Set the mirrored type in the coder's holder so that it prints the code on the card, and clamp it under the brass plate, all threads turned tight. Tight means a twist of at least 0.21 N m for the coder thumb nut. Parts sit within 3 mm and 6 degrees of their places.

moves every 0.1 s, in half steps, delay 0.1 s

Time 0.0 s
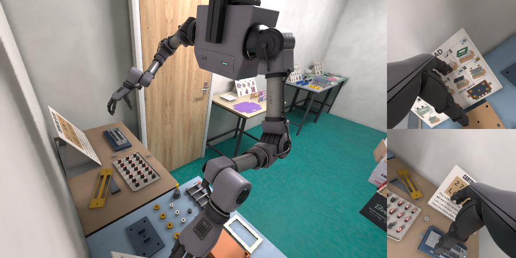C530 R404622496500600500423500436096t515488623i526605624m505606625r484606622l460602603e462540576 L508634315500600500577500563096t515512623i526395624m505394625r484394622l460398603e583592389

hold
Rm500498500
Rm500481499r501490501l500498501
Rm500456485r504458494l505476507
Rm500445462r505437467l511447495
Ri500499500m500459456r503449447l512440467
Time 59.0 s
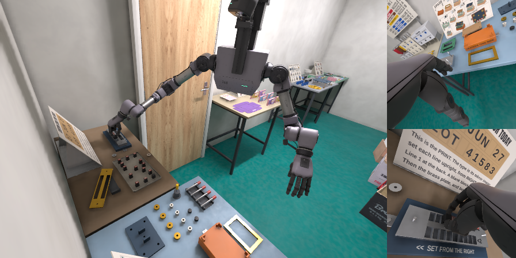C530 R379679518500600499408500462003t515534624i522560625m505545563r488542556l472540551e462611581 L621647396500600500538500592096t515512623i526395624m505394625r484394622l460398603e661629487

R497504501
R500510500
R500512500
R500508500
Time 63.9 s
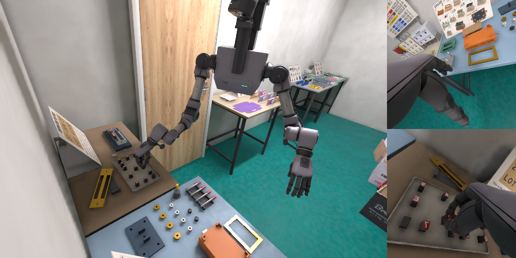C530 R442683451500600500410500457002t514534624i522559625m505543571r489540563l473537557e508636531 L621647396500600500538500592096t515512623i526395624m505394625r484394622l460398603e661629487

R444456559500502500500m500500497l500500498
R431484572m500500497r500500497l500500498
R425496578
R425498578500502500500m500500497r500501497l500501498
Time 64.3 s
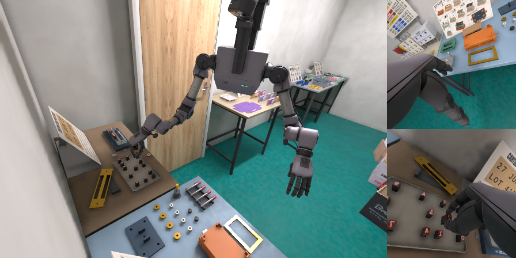C530 R429673464500600500409500458002t514534624i522559625m505543567r489540559l473537554e498637541 L621647395500600500538500592096t515512623i526395624m505394625r484394622l460398603e662629487

R425500578
R425500578500502500500m500500497l500501498
R424500580500502500500m500501498r500501499
R425500578500502500500
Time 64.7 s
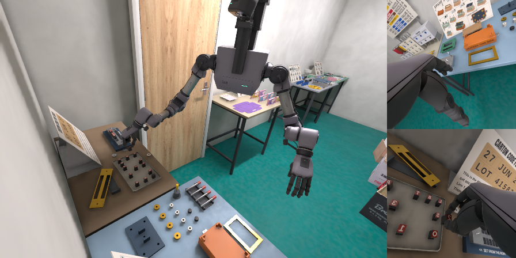C530 R413673481500600500409500459002t514534624i522559625m505543564r488541557l473539552e483632558 L621647395500600500538500592096t515512623i526395624m505394625r484394622l460398603e662629487

R425500578t503509498m500501499r500501499l500501499
R425500578500502500500
R423500582500504500500
R424500580
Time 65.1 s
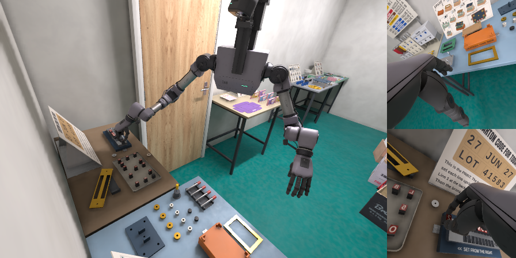C530 R400673496500600500408500460003t515534624i522559625m505545563r488542556l472539551e470622573 L621647395500600500538500592096t515512623i526395624m505394625r484394622l460398603e662629487

R430504574499502502500
R438510567499502502500
R459522544
R483528520
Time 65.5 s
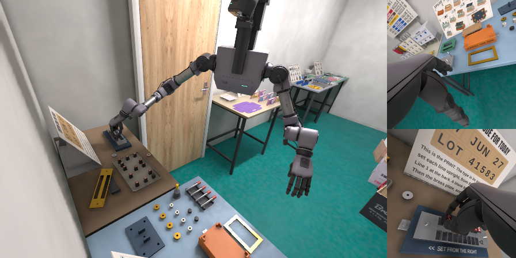C530 R383675513500600499408499462003t515534624i522559625m505545563r488542556l472540551e462611582 L621647396500600500538500592096t515512623i526395624m505394625r484394622l460398603e662629487

R499522502
hold
hold
hold
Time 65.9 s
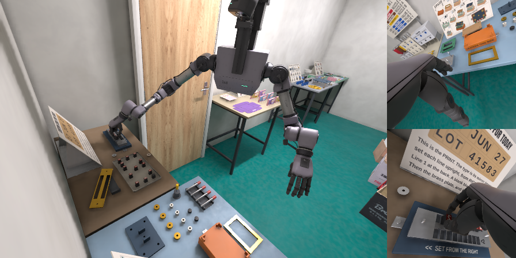C530 R382678514500600499408499462003t515534624i522559625m505545563r488542556l472540551e463612581 L621647395500600500538500592096t515512623i526395624m505394625r484394622l460398603e662629487

R493502501501502498500
R487502500
R489500499
R496504500500502500500
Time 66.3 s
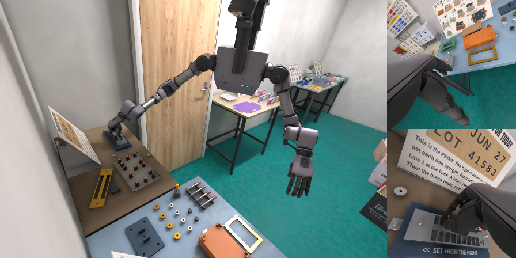C530 R381678514500600500407500463003t515534624i522559625m505545563r488542556l472540551e462613579 L621647395500600500538500592096t515512623i526395624m505394625r484394622l460398603e661629487

R499510502
R500512500
R500510500
hold
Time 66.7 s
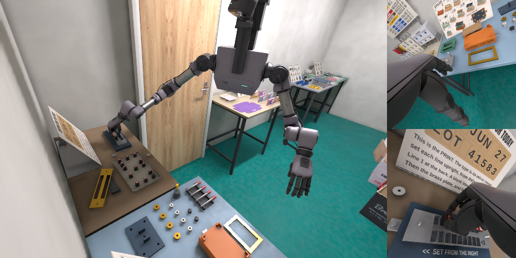C530 R380679515500600499407500463003t515533625i521558625m505545563r488542556l472540551e463613578 L621647396500600500538500592096t515512623i526395624m505394625r484394622l460398603e661629487

Rt503511497i499493498r500501500l500501500
R502506501
R502504501
R502496501
